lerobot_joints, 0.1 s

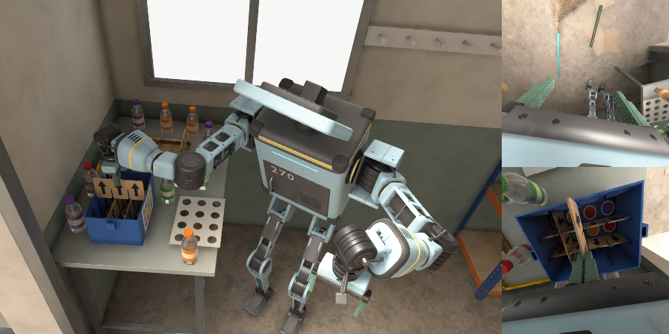R joints 110 -5 85 93 90 95 -28, 426 -555 206, 0 0 -100, 86 50 0, 2. L joints 123 44 -74 82 96 -115 41, 528 307 377, 0 0 -100, 0 -100 0, 110. Torso joints 454. Base. Camera 1113 356 1255, -66 -35 -66, -52 85 7
{"right_j1.pos": 110.3, "right_j2.pos": -5.4, "right_j3.pos": 85.5, "right_j4.pos": 92.9, "right_j5.pos": 90.4, "right_j6.pos": 94.5, "right_j7.pos": -27.6, "right_grip.pos": 2, "left_j1.pos": 122.6, "left_j2.pos": 44.5, "left_j3.pos": -73.8, "left_j4.pos": 82.4, "left_j5.pos": 95.8, "left_j6.pos": -115.1, "left_j7.pos": 40.6, "left_grip.pos": 100, "t1.pos": 453.6, "forward.pos": 0.0, "left.pos": 0.0, "turn_left.pos": 0.0}

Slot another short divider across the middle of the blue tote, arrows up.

{"right_j1.pos": 109.0, "right_j2.pos": -5.6, "right_j3.pos": 86.6, "right_j4.pos": 93.1, "right_j5.pos": 91.8, "right_j6.pos": 93.3, "right_j7.pos": -27.6, "right_grip.pos": 3, "left_j1.pos": 122.6, "left_j2.pos": 44.5, "left_j3.pos": -73.8, "left_j4.pos": 82.5, "left_j5.pos": 95.8, "left_j6.pos": -115.1, "left_j7.pos": 40.6, "left_grip.pos": 100, "t1.pos": 453.6, "forward.pos": -0.1, "left.pos": -0.2, "turn_left.pos": 0.0}
